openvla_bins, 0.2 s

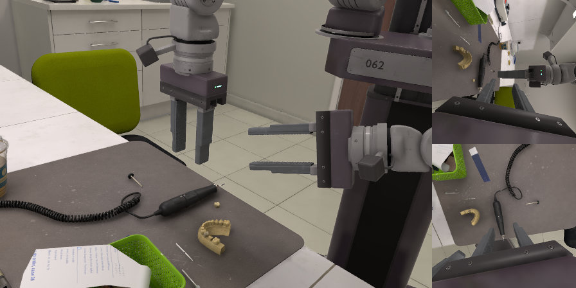R -45 11 657, -6 90 43, -72 -33 60, 48. L 68 7 600, -91 1 42, -4 -100 -7, 44. Camera 393, 7 -91 -42

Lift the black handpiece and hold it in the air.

124 152 130 127 136 131 111 111 136 134 128 100 155 102
